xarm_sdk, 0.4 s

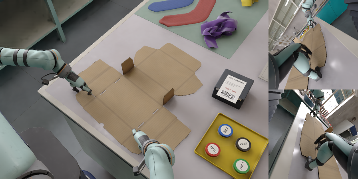R 390 -176 5, 7 19 -98, 33 92 20, 31, tips 11 9 91, 13 68 91, 5 37 63. L 389 157 5, 7 -19 -98, -34 92 -20, 31, tips 12 -8 91, 13 -68 91, 5 -36 62. Base. Camera 140 -480 924, 37 44 -82, 71 -70 -6
right.set_servo_cartesian([390.5, -175.9, 4.6, 168.4, 0.1, 160.1])
right.set_gripper_position(328)
right.move_thumb(11.4, 8.5, 91.1)
right.move_index(13.1, 67.6, 91.1)
right.move_middle(5.1, 36.9, 62.5)
left.set_servo_cartesian([388.6, 157.3, 5.3, -168.3, 0.0, -159.7])
left.set_gripper_position(329)
left.move_thumb(12.3, -8.3, 91.3)
left.move_index(13.1, -68.0, 91.0)
left.move_middle(5.1, -36.2, 62.5)
base.move(0.0, 0.0, 0.0)

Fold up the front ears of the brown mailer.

right.set_servo_cartesian([391.2, -169.3, 20.7, 168.0, -0.2, 160.2])
right.set_gripper_position(179)
right.move_thumb(13.8, 12.1, 90.0)
right.move_index(13.1, 68.1, 91.8)
right.move_middle(5.8, 36.9, 62.6)
left.set_servo_cartesian([388.6, 151.4, 21.2, -168.0, -0.2, -159.6])
left.set_gripper_position(178)
left.move_thumb(13.1, -12.4, 90.2)
left.move_index(13.2, -67.2, 91.3)
left.move_middle(5.8, -36.2, 62.6)
base.move(0.0, 0.1, 0.0)
